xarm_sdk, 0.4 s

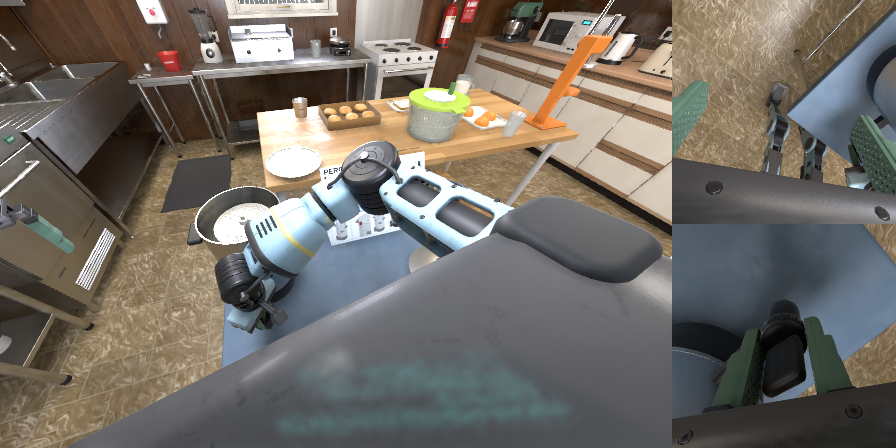R 357 34 135, 1 0 -100, -70 71 -1, 32. L 485 331 411, -1 0 -100, 31 -95 0, 110. Base. Head -27 47. Camera 87 -36 718, 60 -30 -74, -45 -89 0
right.set_servo_cartesian([357.0, 33.6, 135.2, -179.5, 0.5, -135.5])
right.set_gripper_position(245)
left.set_servo_cartesian([485.5, 331.3, 410.9, -179.9, 0.8, 17.8])
left.set_gripper_position(850)
base.move(0.0, 0.0, 0.0)
head.move(-26.8, 47.5)

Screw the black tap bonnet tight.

right.set_servo_cartesian([356.9, 33.4, 135.4, -179.6, 0.5, -128.8])
right.set_gripper_position(339)
left.set_servo_cartesian([485.4, 331.4, 410.8, -179.9, 0.9, 17.8])
